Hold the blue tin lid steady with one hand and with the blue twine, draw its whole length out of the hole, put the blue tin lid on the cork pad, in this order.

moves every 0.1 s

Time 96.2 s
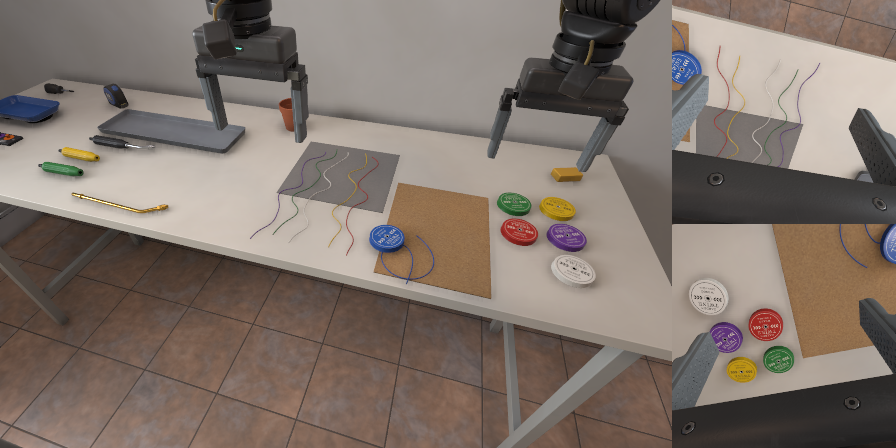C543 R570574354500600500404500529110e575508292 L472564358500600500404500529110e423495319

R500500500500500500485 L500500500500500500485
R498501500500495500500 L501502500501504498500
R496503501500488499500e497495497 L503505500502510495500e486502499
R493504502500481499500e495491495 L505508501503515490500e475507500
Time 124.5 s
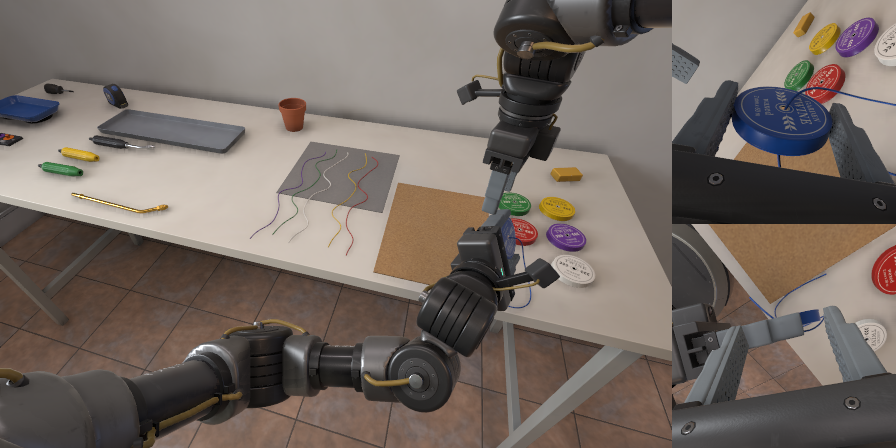C543 R559589352506600494561501579060e573507292 L568604347562514577531586459069e470626304

R486500510494503491500 L500499500506501507500
R493500505497502495500 L501499499503501504500
Le499497504
L501500499
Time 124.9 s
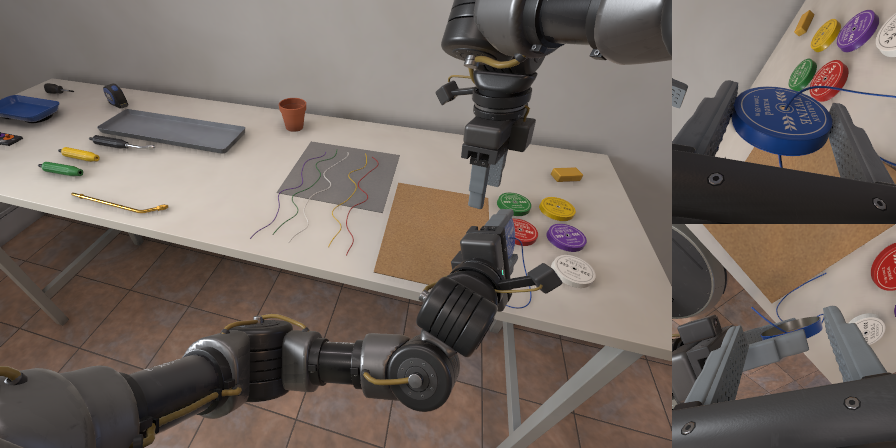C543 R556589354512599490563501578060e557512295 L568604347562514577526589463069e470625306

hold
hold
hold
R499506495499499498507
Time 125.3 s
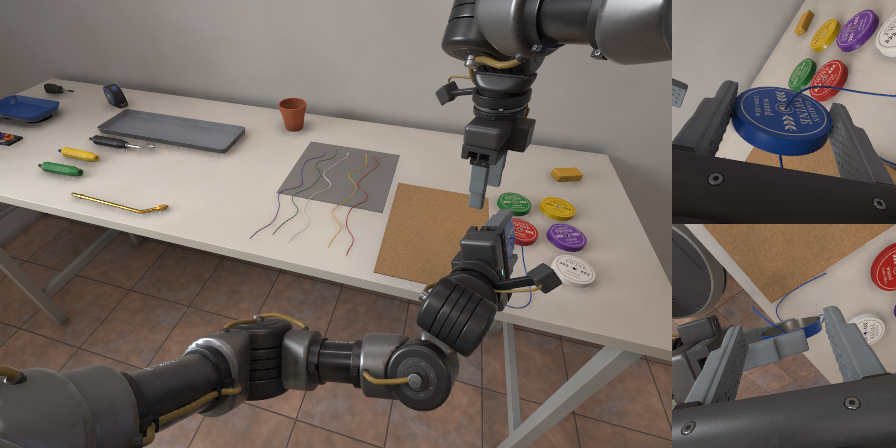C543 R556589354512599490563500578060e558512295 L568604347562514577526589463069e470625306

R500513490497500496500
R500520487496500496500
R502523488497500496500
R504525490498500497500
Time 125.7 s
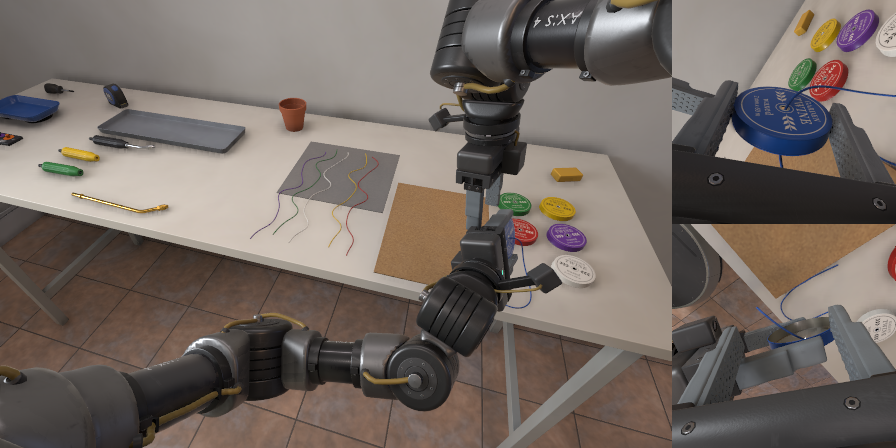C543 R557598349518597486562500578067e558514296 L568604347562514577526589462069e470625306

R505526493498500498500e510514506
R506525495e511515507
R506524495499500499500
R505520496
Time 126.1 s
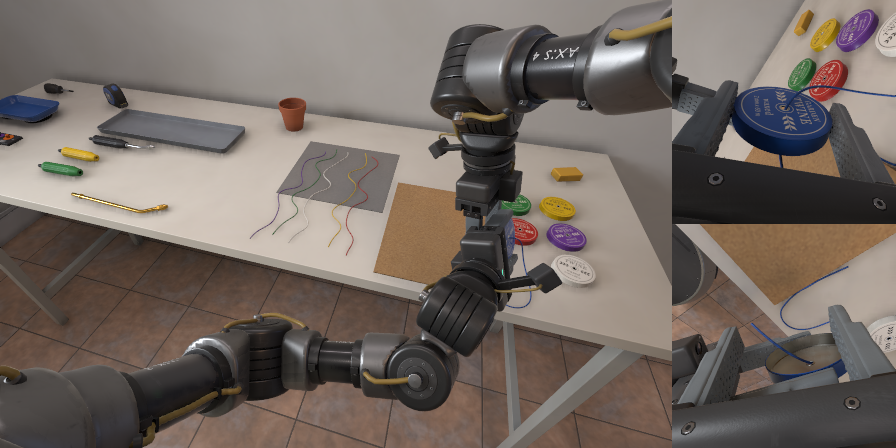C543 R559608347519597484562501578067e562520299 L568604347562514577526589462069e469625306

R503514497500500499500
R501508498
hold
hold
R500500500500500500460
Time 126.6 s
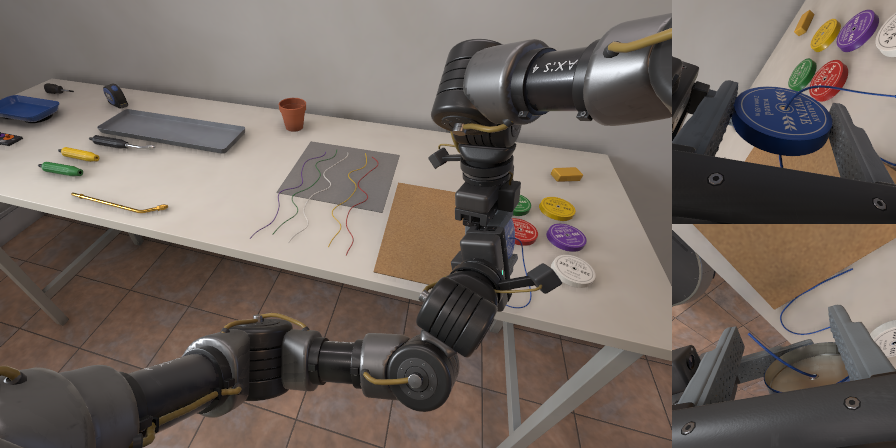C543 R559611346520597484562500578067e563521299 L568604347562514577527589463069e470625306

R500500500500500500460
R500500500500500500460
R500500500500500500460
R500500500500500500460
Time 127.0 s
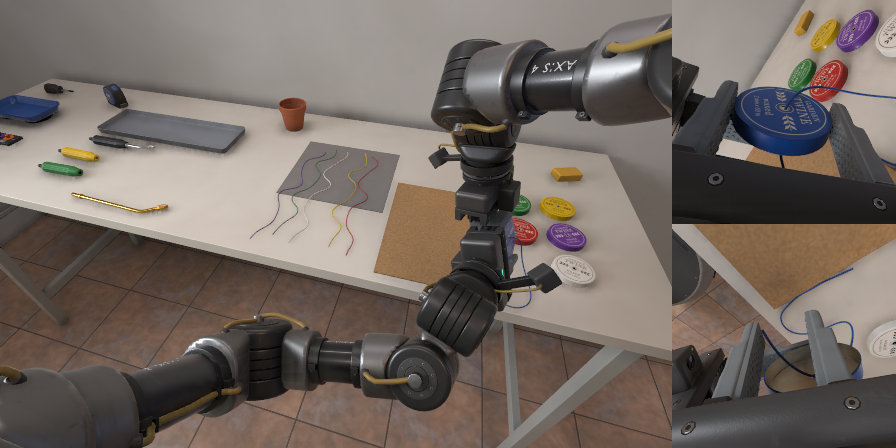C543 R559611346520597483563501578027e563522300 L568604347562514577526589463069e470625306

R500500500500500500467
hold
hold
hold
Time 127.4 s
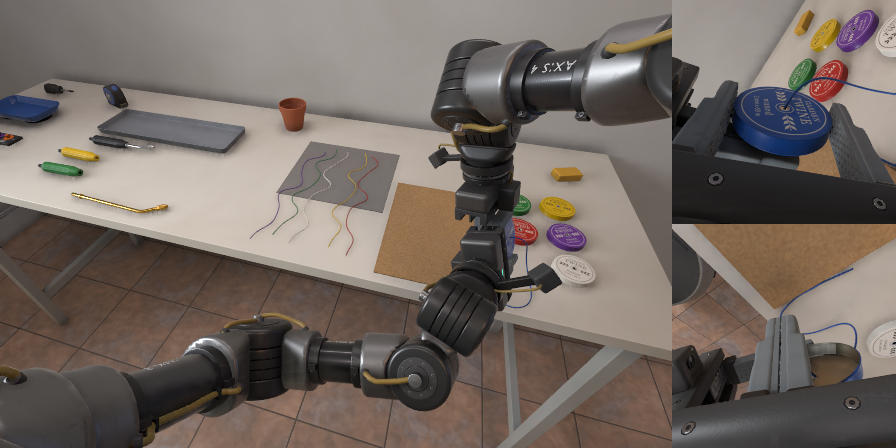C543 R559611346520597483563501578000e563522300 L568604347562514577526589463069e470625306

hold
L500500500
R498498503502500502500
R496495506504500504500
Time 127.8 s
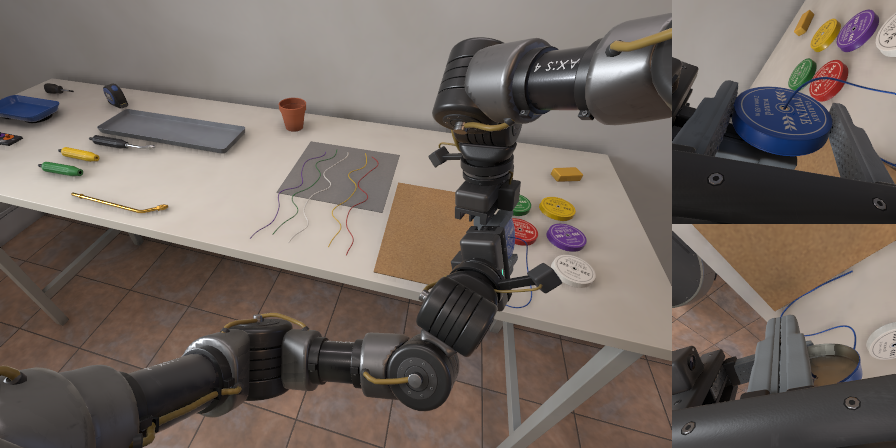C543 R559610347518597485563501578000e564521299 L568604347562514577526589463069e470625306

R494493508505500506500
R493492508505500507500
R491492509506500507500
R492492509506500507500
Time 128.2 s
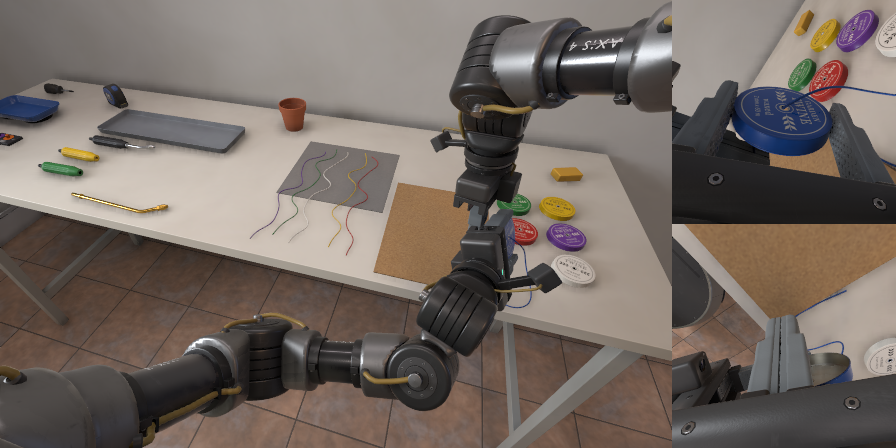C543 R556607351509599493562500578000e569519298 L568604347562514577526589463069e470625306

R493493507505500506500
R496495505503500504500
R497497503
R499499502501500501500
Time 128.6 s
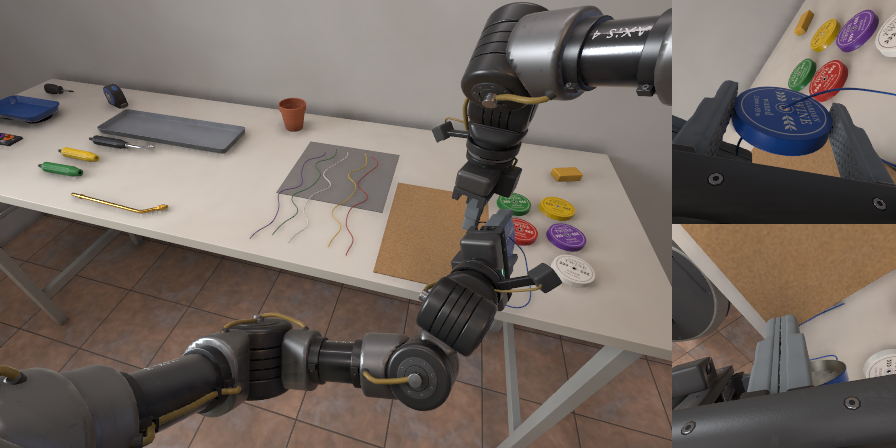C543 R554605353504600496562500578000e573518297 L568604347562514577526589463069e469625306

hold
hold
R500500499
hold
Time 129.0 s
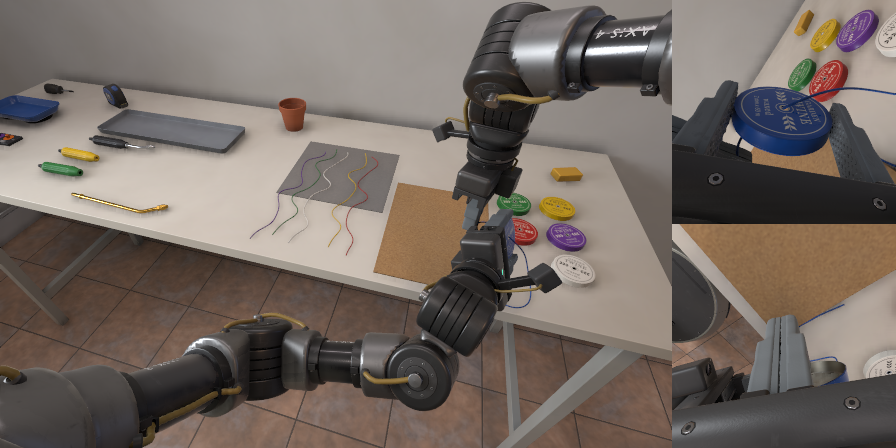C543 R554606353504600497562500578000e574518297 L568604347562514577526589463069e469625306

hold
R496495503502501502500 L500500500502500502500
R492491507504501504500 L500500500504501504500
R488486510506502506500 L500499500505501506500
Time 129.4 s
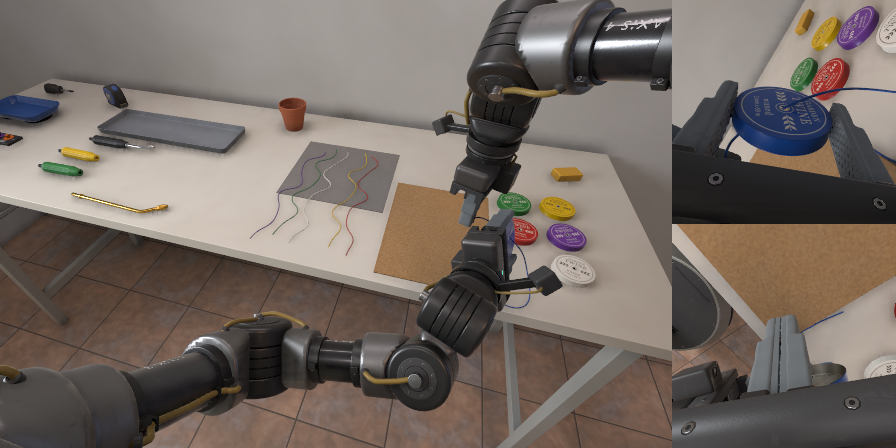C543 R552603355500600500563500578000e575517297 L568604347562514577523591466069e469625307

R486484512508503507500 L500499500505501507500
R484478516510503509500 L500499500505501507500
R484472518510503510500 L500500500505501507500
R485466521511503510500 L500500500505501505500
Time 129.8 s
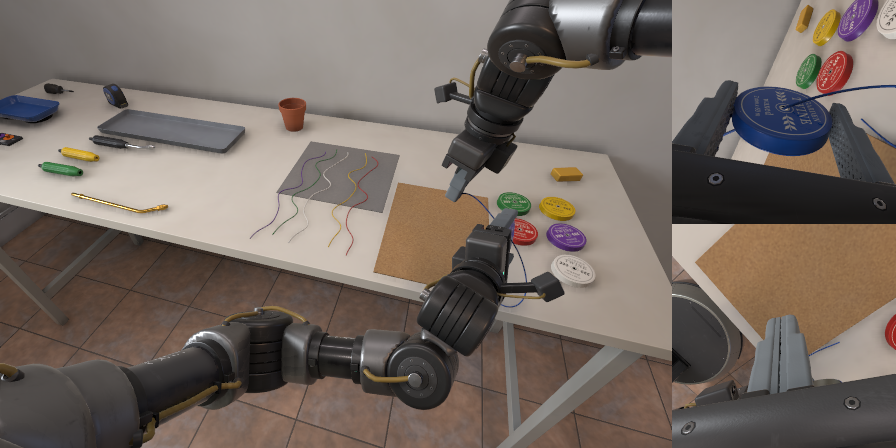C543 R546593361488598514567498574000e580514294 L568604347562514577513595472069e469623308

R486462522512504511500 L500500499504501504500
R486459524512504511500
R487458523512504511500 L500499499
R487458523512503511500
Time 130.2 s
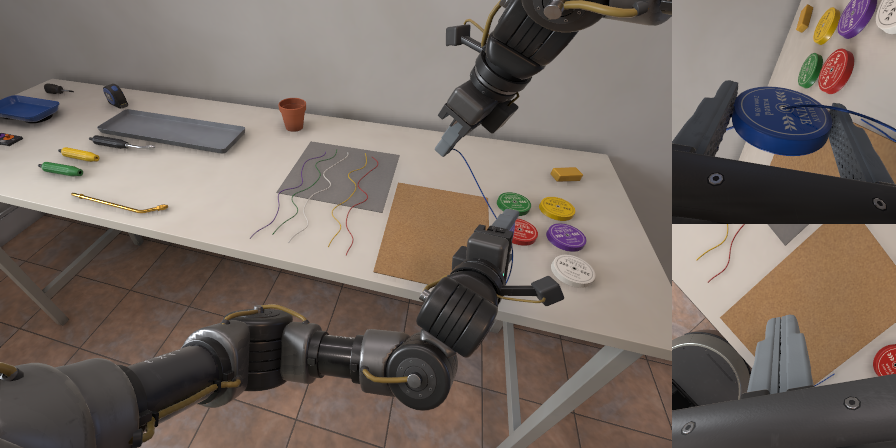C543 R540577371475592531571496570000e584511291 L568604347562514577511596474069e469623309

R487458524512503511500
R487458524512504511500
R486457524512504511500
R487457523512504511500 L500500500
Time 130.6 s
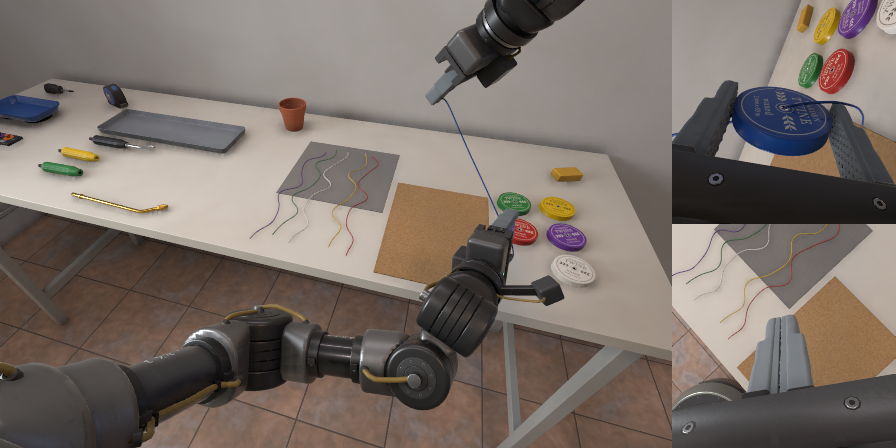C543 R535559381464580547575496565000e586509290 L568604347562514577511596474069e469623309

R487457523512504511500
R487458523512503511500
R487457524512503511500
R487457524512504511500
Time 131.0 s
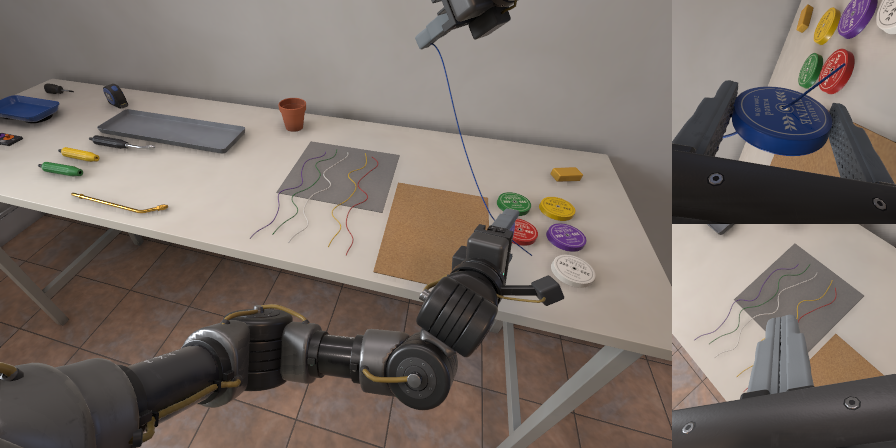C543 R530542390455565561579497561000e585509290 L568604347562514577511596474069e469623309

R487456523512504511500
R488456523513504511500
R489458522512504511500
R491465518510503509500
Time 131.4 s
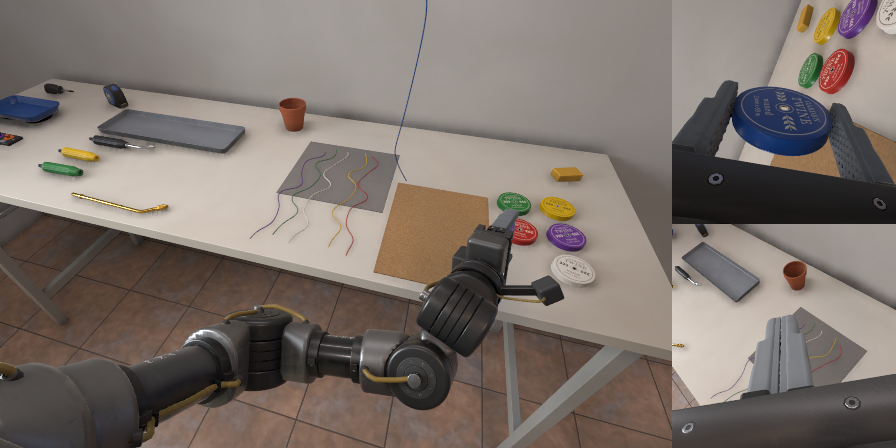C543 R525524400450547573583500556000e582509291 L568604347562514577511596474069e469623309

R493474513508502507500
R496487507
R499495503
hold
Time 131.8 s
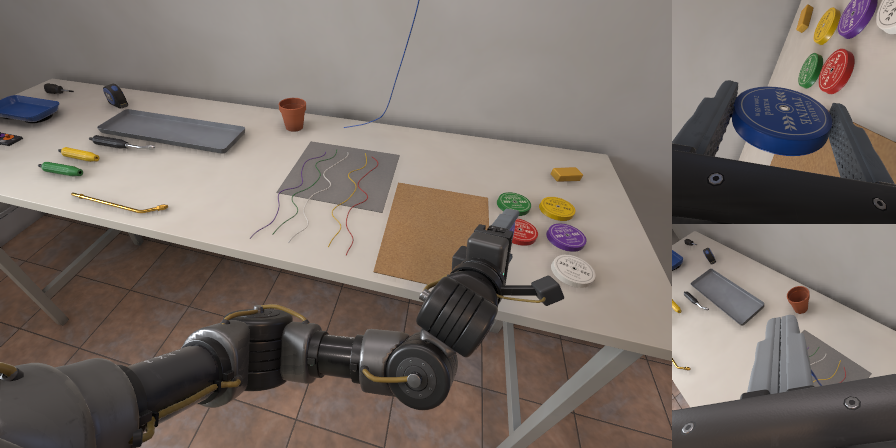C543 R524519402449541576583500555000e579510292 L568604347562514577511596474069e469623309

hold
hold
hold
hold
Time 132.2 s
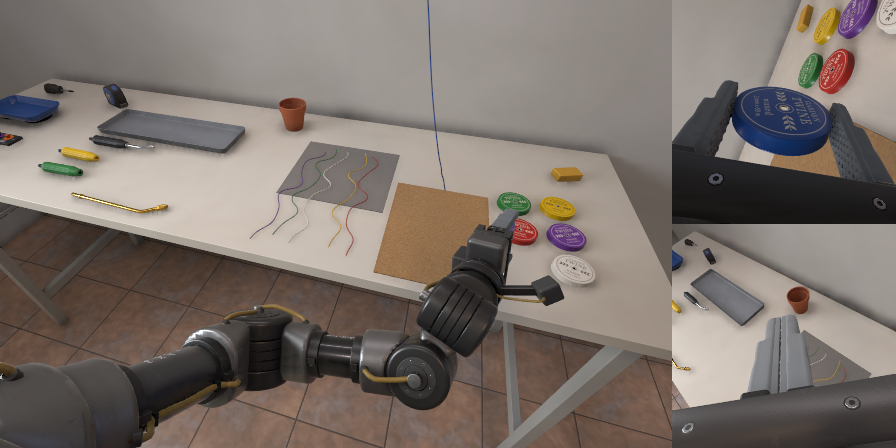C543 R524519402449541576583500555000e580510292 L568604347562514577511596474069e469623309

hold
hold
hold
hold
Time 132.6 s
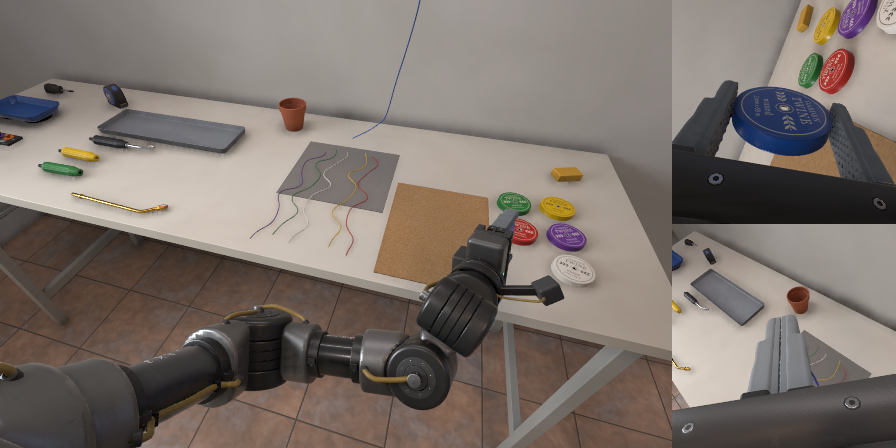C543 R524519402449541576583500555000e580510292 L568604347562514577511596474069e469623309

hold
hold
hold
hold
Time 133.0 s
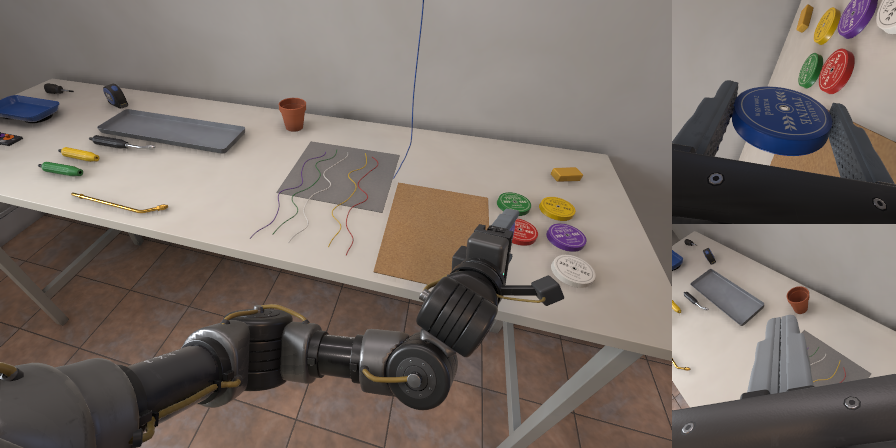C543 R524519402449541576583500555000e580510292 L568604347562514577511596474069e469623309

hold
hold
hold
hold
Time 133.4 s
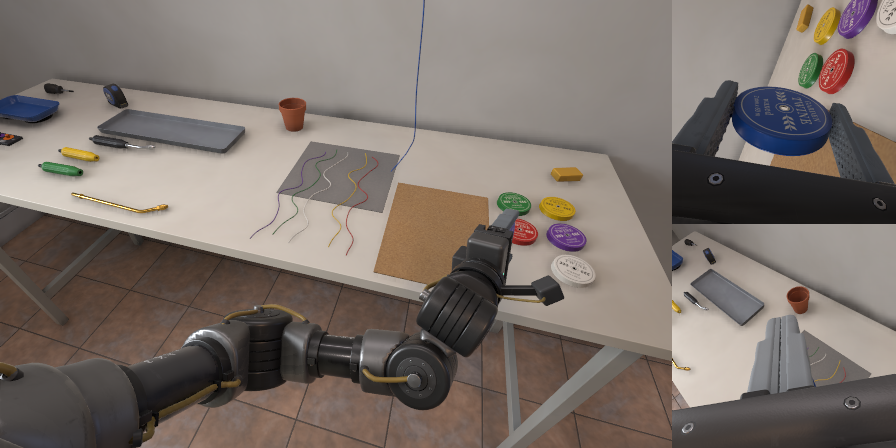C543 R524519402449541576583500555000e580510292 L568604347562514577511596474069e469623309

hold
hold
hold
hold
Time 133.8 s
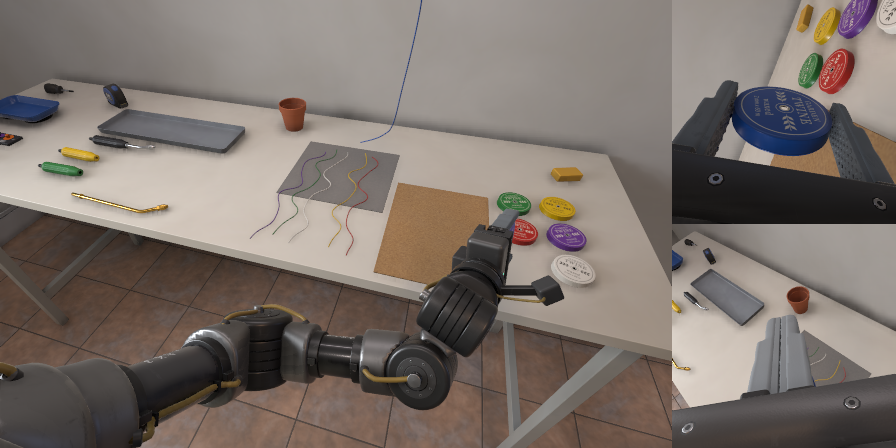C543 R524519402449541576583500555000e580510292 L568604347562514577511596474069e469623309

hold
hold
hold
hold
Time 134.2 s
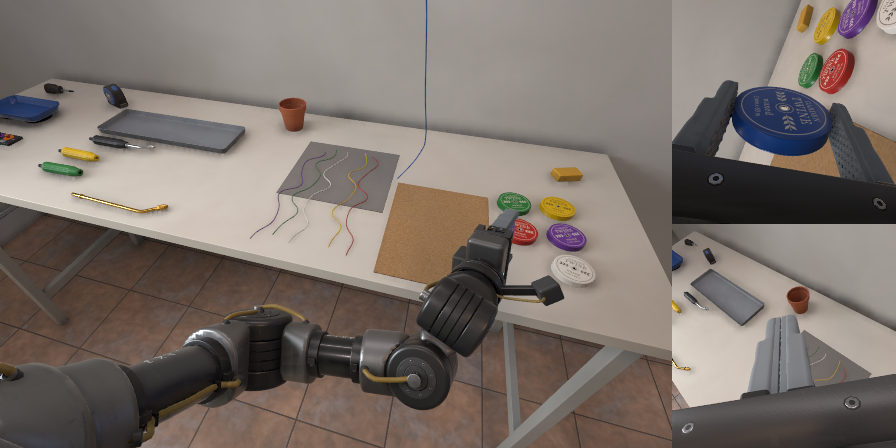C543 R524519402449541576583500555000e580510292 L568604347562514577511596474069e469623309

hold
hold
hold
hold
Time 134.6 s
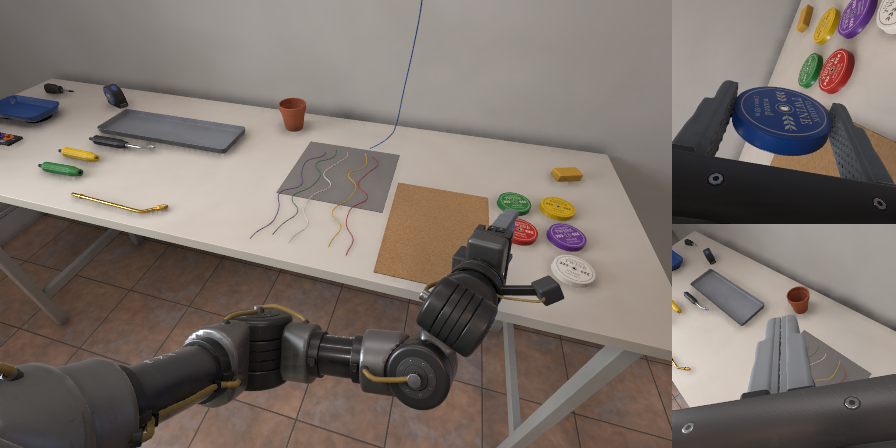C543 R524519402449541576583500555000e580510292 L568604347562514577511596474069e469623309

hold
hold
hold
hold
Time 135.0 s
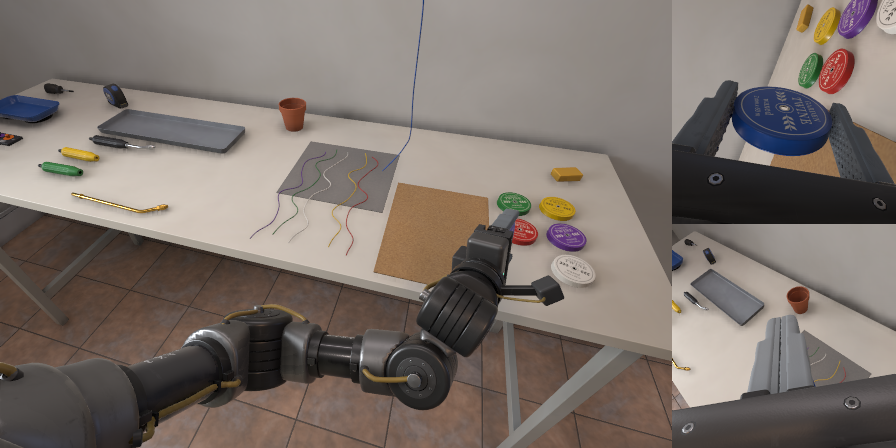C543 R524519402449541576583500555000e580510292 L568604347562514577511596474069e469623309

hold
hold
hold
hold
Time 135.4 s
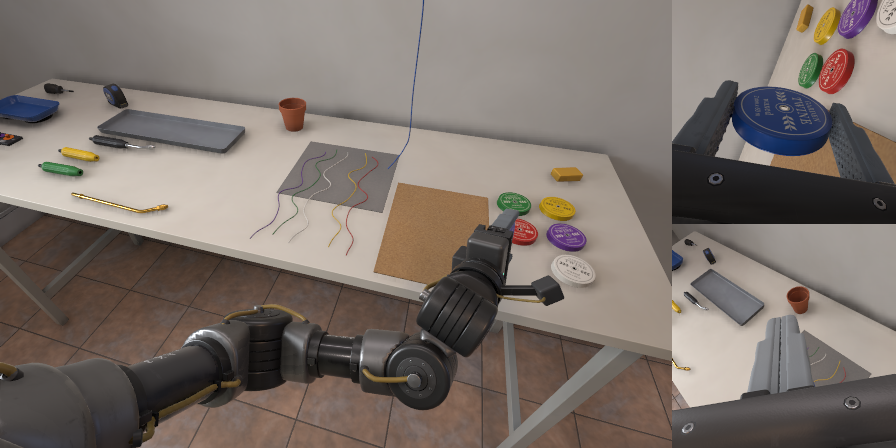C543 R524519402449541576583500555000e580510292 L568604347562514577511596474069e469623309

hold
hold
hold
hold
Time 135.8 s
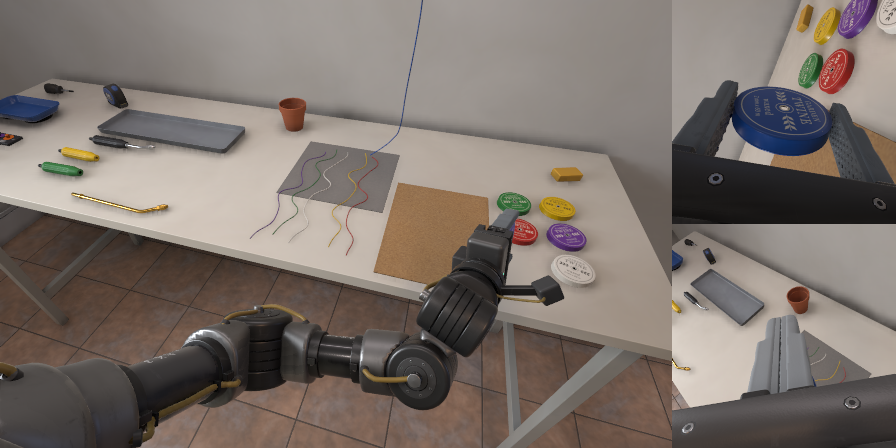C543 R524519402449541576583500555000e580510292 L568604347562514577511596474069e469623309

hold
hold
hold
hold
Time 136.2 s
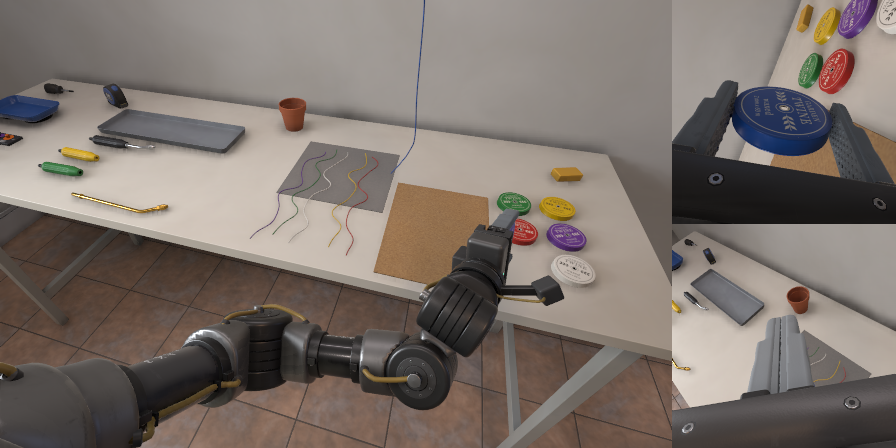C543 R524519402449541576583500555000e580510292 L568604347562514577511596474069e469623309

hold
hold
hold
hold
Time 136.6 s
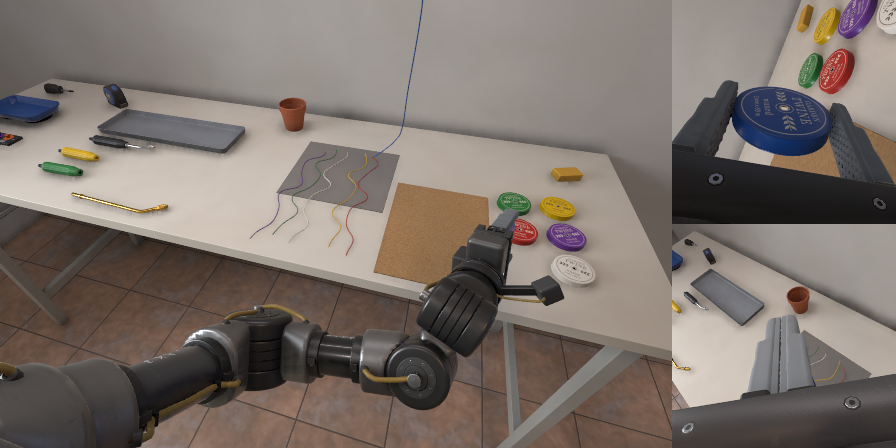C543 R524519402449541576583500555000e580510292 L568604347562514577511596474069e469623309

hold
hold
hold
hold
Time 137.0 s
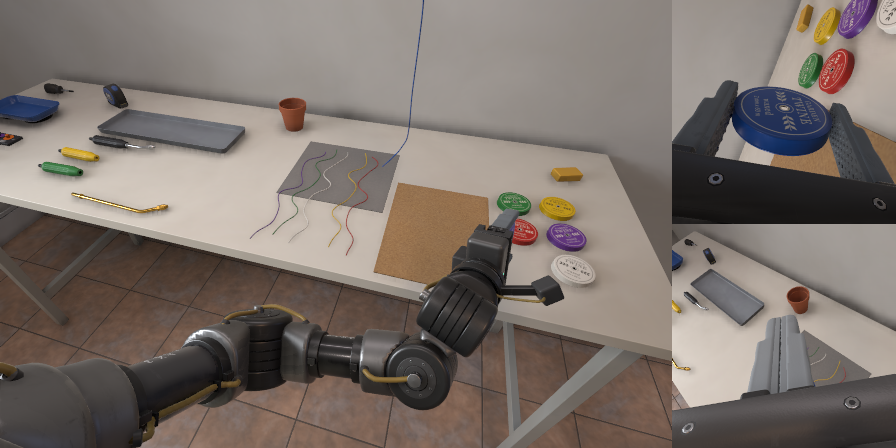C543 R524519402449541576583500555000e580510292 L568604347562514577511596474069e469623309

hold
hold
hold
hold
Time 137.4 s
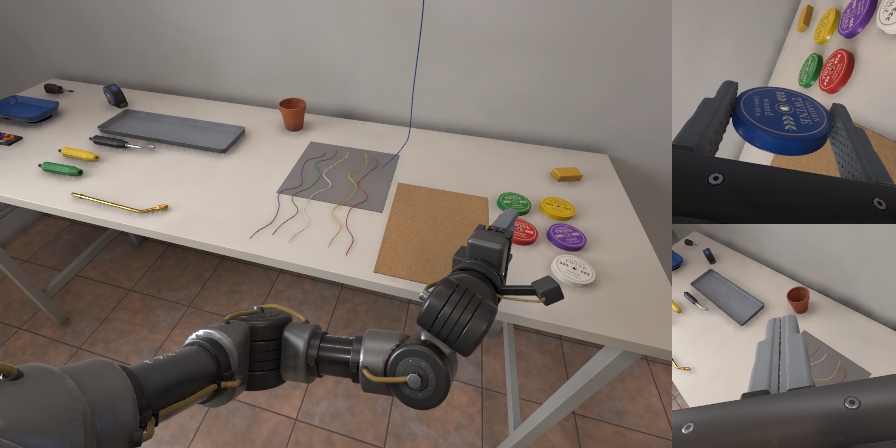C543 R524519402449541576583500555000e580510292 L568604347562514577511596474069e469623309

hold
hold
hold
hold
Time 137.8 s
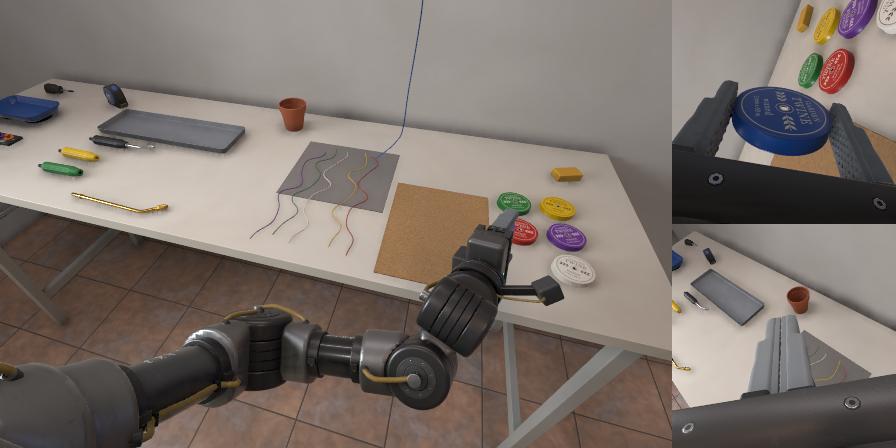C543 R524519402449541576583500555000e580510292 L568604347562514577511596474069e469623309

hold
hold
hold
hold
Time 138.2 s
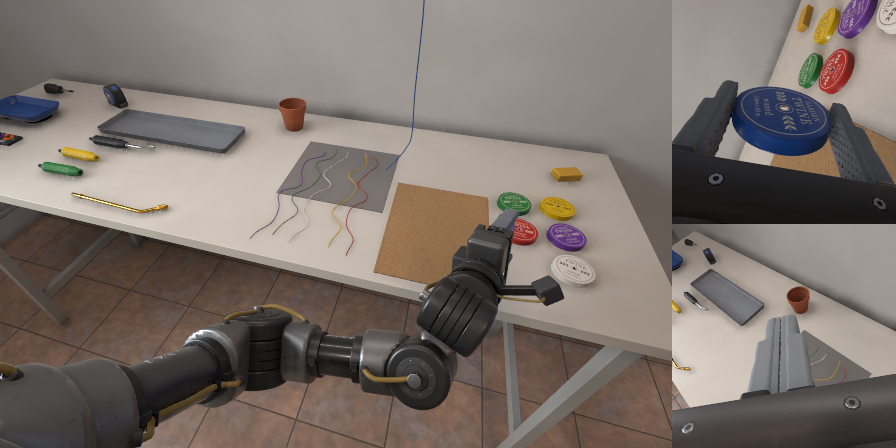C543 R524519402449541576583500555000e580510292 L568604347562514577511596474069e469623309

R501501500 L498500501
R511505500498502499500 L491500504497498496500e494500502
R523511501496505498500 L483500508495496492500e489503502
R533515501495506497500 L476499511493495489500
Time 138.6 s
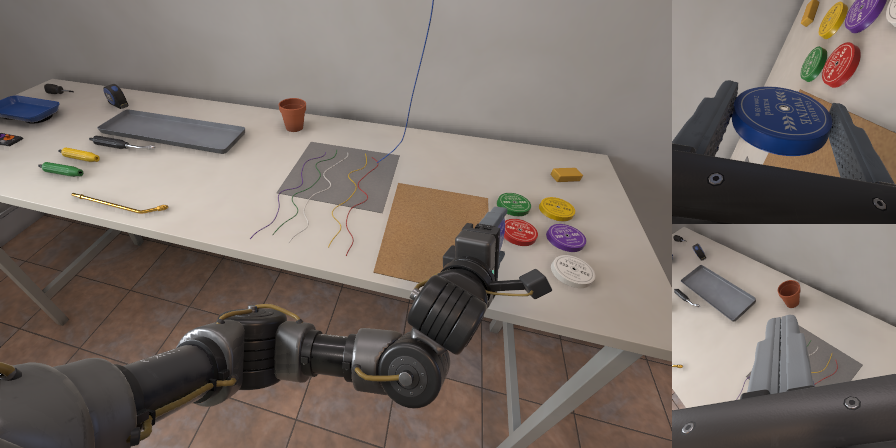C543 R530523402453544577586501552000e581510291 L564604349560513579518594471069e467623309

R539519501494507497500 L471499513492494488500
R541520501494507497500 L469500514491494487500
R540521500493507497500 L469500515491493487500e481508499
R537526498493507496500 L468500515491493487500e482506500
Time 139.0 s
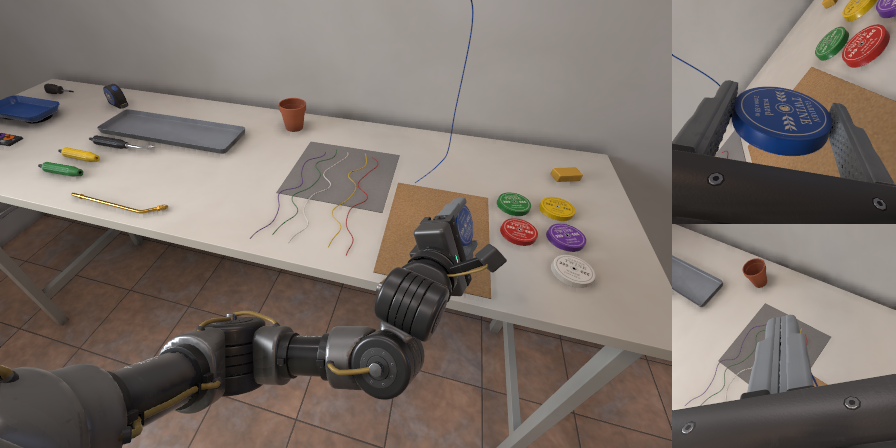C543 R546531403463553576590501543000e587510290 L551604355556513582538584461069e459627308

R533531496494506496500 L468499515492493487500e482506499
R525540493495505497500 L469500514492493487500e482507498
R517544490495503498500 L470500514491493486500e482506498
R510548488496501498500 L469500514491493486500e481505499
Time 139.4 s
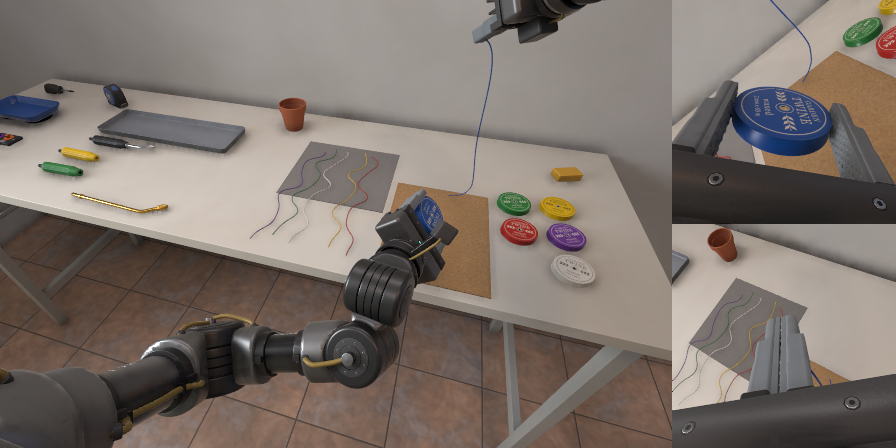C543 R555547399470560574593500538000e595514289 L538604361550513585557570456069e451629308

R505547487497500499500 L469500514491494487500
R503549486497500499500 L468501514492494487500
R503548486497500499500 L469500514492493487500
R504549487497500499500e516518499 L469500514491493487500e482501501
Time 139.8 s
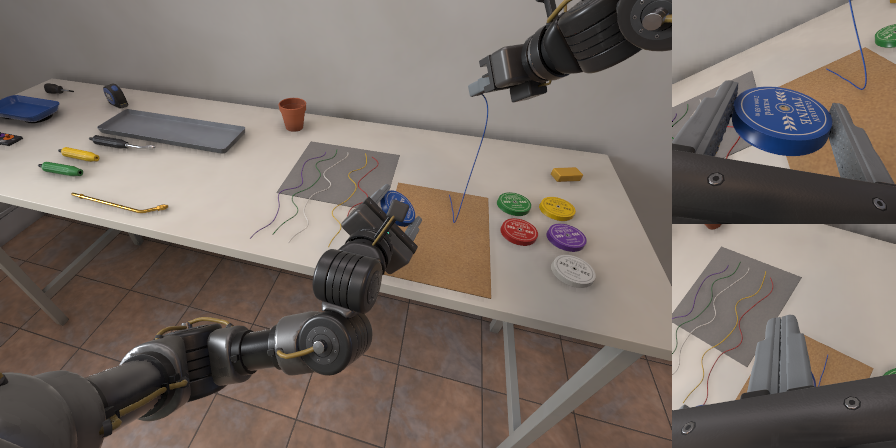C543 R557567394471563572593500537000e605522288 L525604367545515588572552454069e444631307

R504550486497500499500 L470500514491493487500e480499503
R504549487497500499500 L475500512493495489500
R503548487497500499500 L482500508495496493500
R504548486497500499500 L490500504498498496500
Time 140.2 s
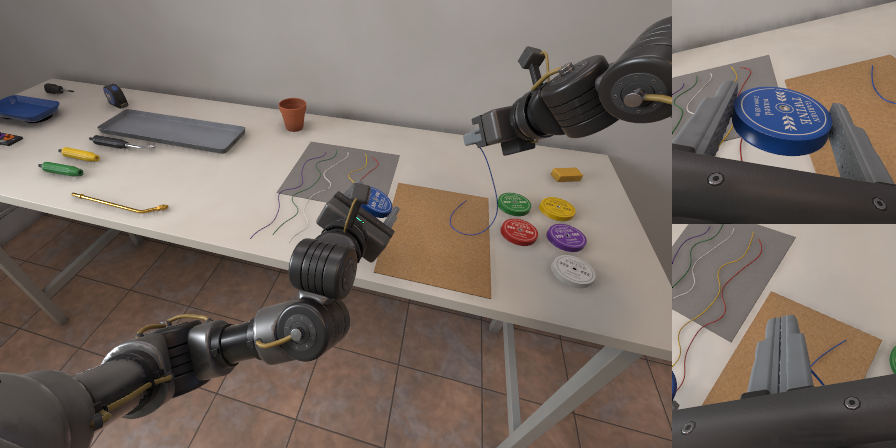C543 R559588389472566569593501537000e611531288 L516604371541518589581537455069e437631308

R504548486497500499500
R504549486497500499500 L500500500500500500500
R503548487497500499500
R503546486497500499500
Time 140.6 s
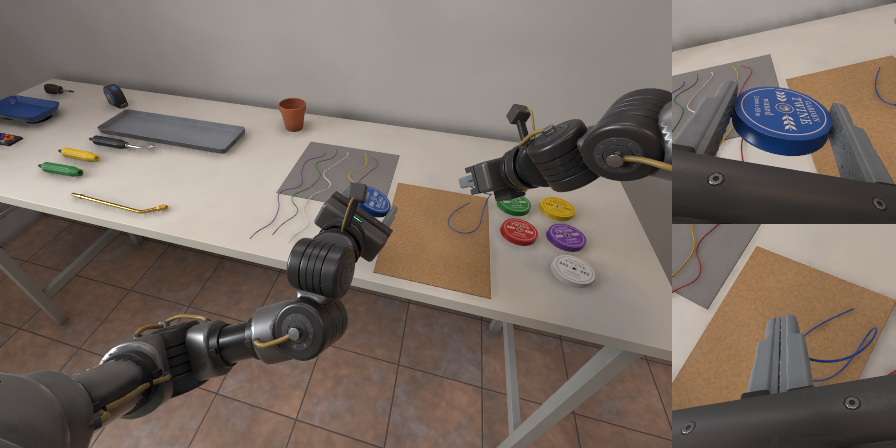C543 R560608383473570566593501537000e614541288 L516604371541517589581537455069e436631308

R504543486498500499500
R505539486
R504535486e507518497
R503527488
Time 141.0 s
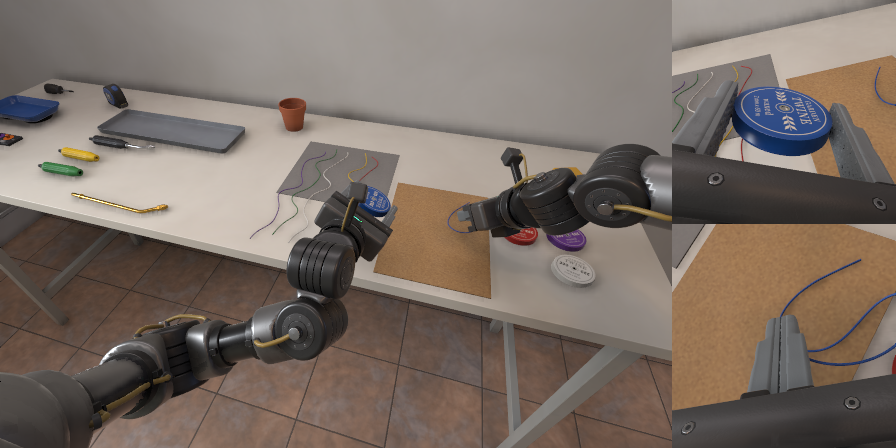C543 R561623377474571566593500537000e617550288 L516604371541517589581537455069e436631308

R502518492500500500530
R501509495
R500504498
R500500500
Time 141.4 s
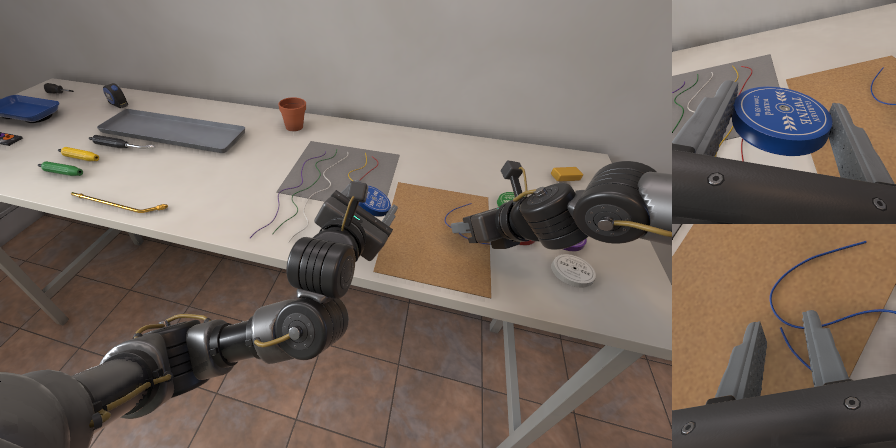C543 R562627376474571566593501537030e619553287 L516604371541517589581537455069e436631308

hold
hold
R500497500500500500540
R498486499500498501540
R496473498499496502540
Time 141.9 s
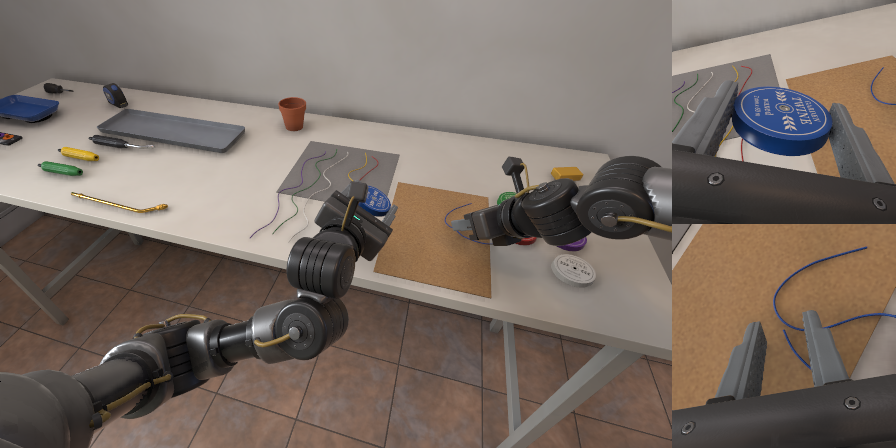C543 R562623376472571565592501539037e619552286 L516604371541517589581537455069e436631308

R494461497499494502540
R491456496499493503540
R484455495499491504534
R476457495498489505500
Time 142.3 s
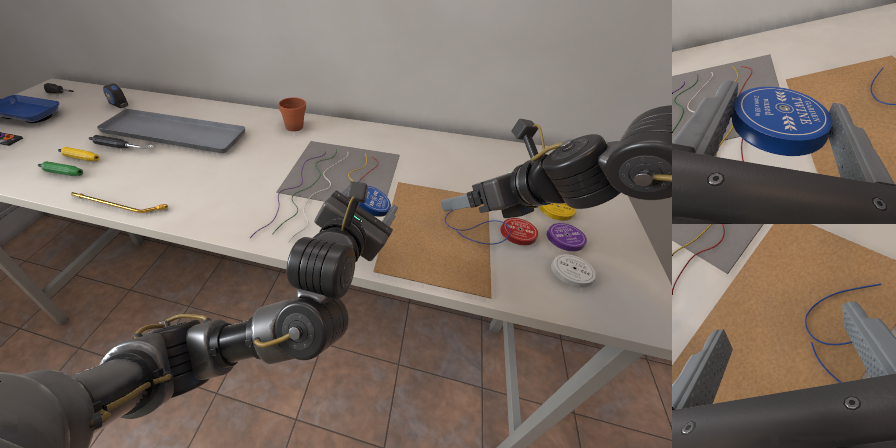C543 R557605374462570560587506548092e621542284 L516604371541517589581537455069e436631308

R463464495497486506500e488480505
R452472495497484507500
R445481494497483508500
R443486494497482508500
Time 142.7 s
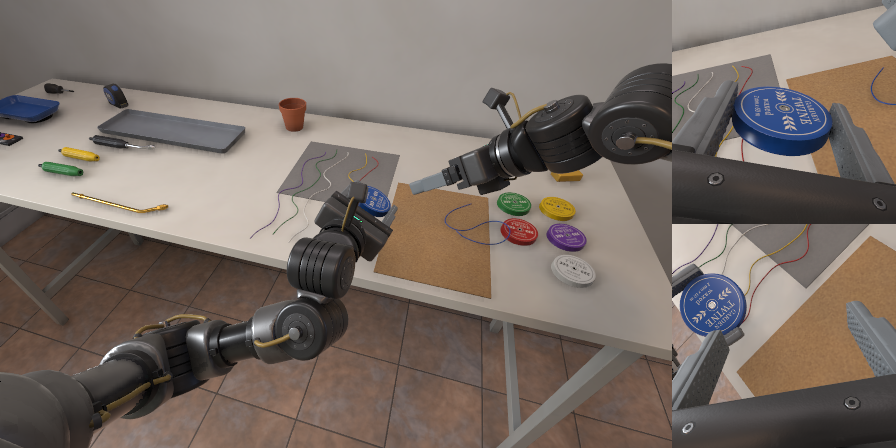C543 R537595372442567546573517566092e615537288 L516604371541517589581537455069e436631308

R445492494497483508500
R448497495498485507500
R461507496498490505500
R474513498499494503500
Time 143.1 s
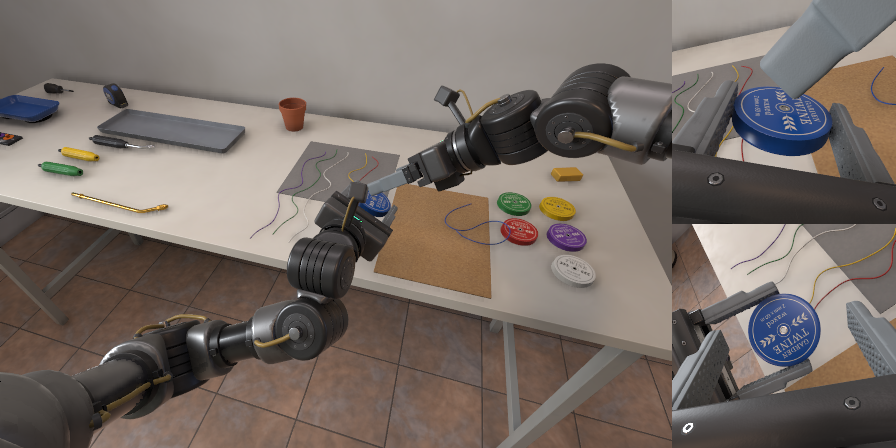C543 R518595370430563532558525578092e604541295 L516604371541517589581537455069e436631308

R485519499
R490519500
R493516500
R495510500
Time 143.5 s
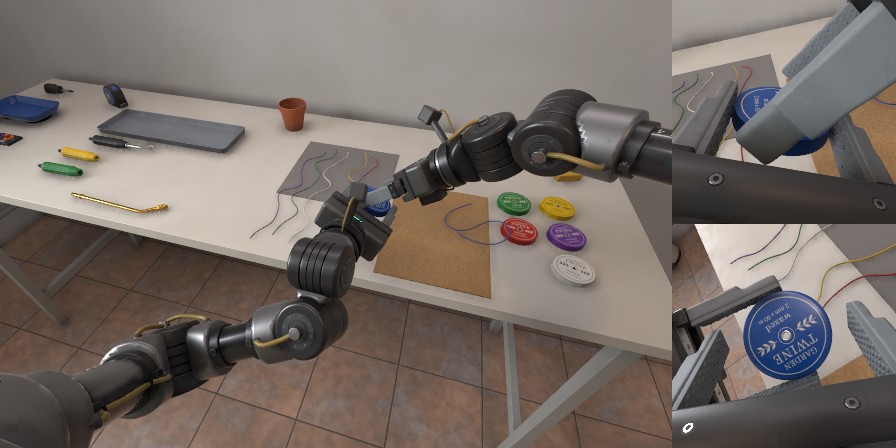C543 R514602370429563531557525578092e601546297 L516604371541517589581537455069e436631308

R497506500
hold
hold
R501499500500500500468
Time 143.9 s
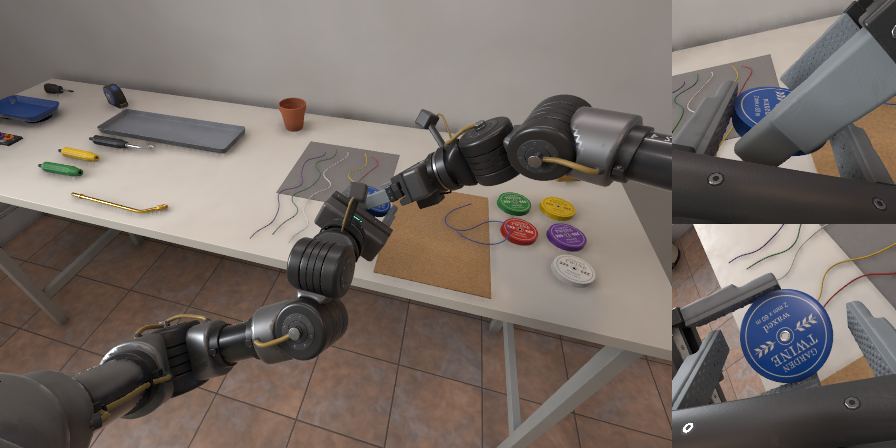C543 R514604370429563531557525578092e600547297 L516604371541517589581537455069e436631308

hold
hold
hold
R500500500
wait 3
L500500499500500500523
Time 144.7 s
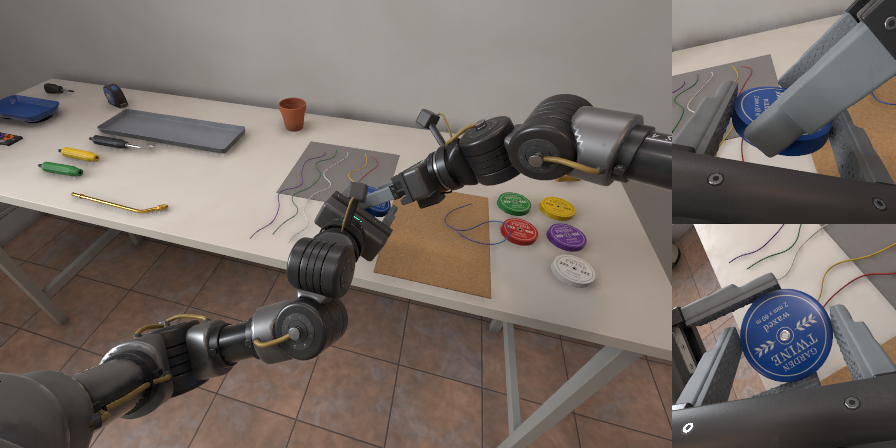C543 R514603370429563531557525578069e600547297 L516604371541517589581537455069e436631308

hold
hold
hold
hold
